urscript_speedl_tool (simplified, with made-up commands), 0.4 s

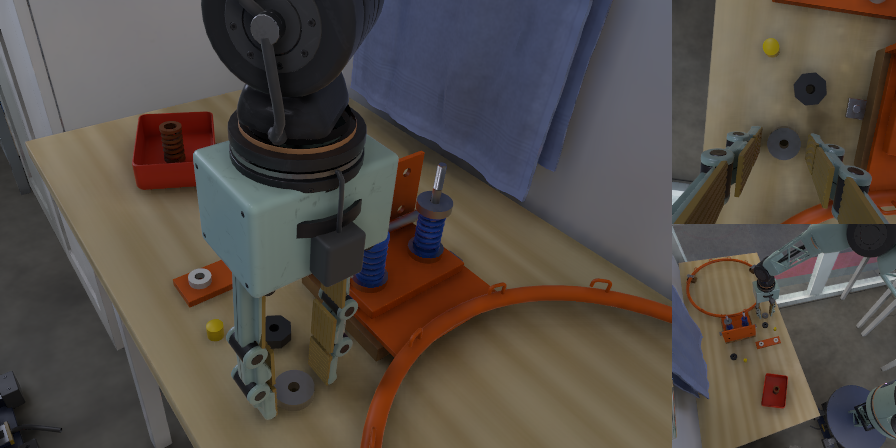R -16 433 321, 0 100 0, 80 0 60, 55. Camera 465, 3 62 78, 100 -5 0

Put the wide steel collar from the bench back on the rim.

speedl(in_tool([-0.001, 0.000, 0.007, 0.00, 0.00, 0.00]), a=5)
rq_move(176)
